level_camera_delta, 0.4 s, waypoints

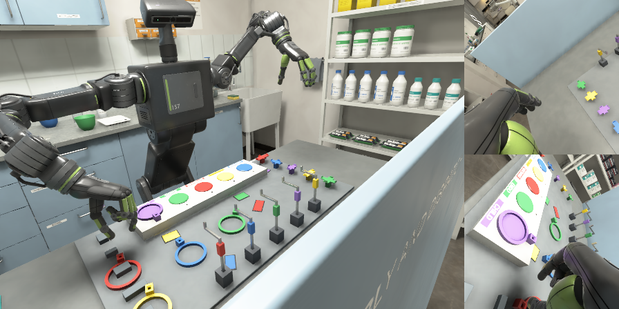R -266 350 444, 16 95 -25, 86 -1 50, 15, tips 15 25 124, 15 68 125, 6 43 74, -10 41 66, -21 39 59. L 210 123 919, 0 100 0, -67 0 75, 96, tips 15 12 123, 21 -106 124, 4 -106 125, -13 -107 122, -28 -104 102. Base. Camera 423, -2 39 92, 100 6 0

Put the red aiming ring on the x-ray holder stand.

R491510483503504503500t500500500i500499500m500500499r500500500l500500500 L500500500500500500500
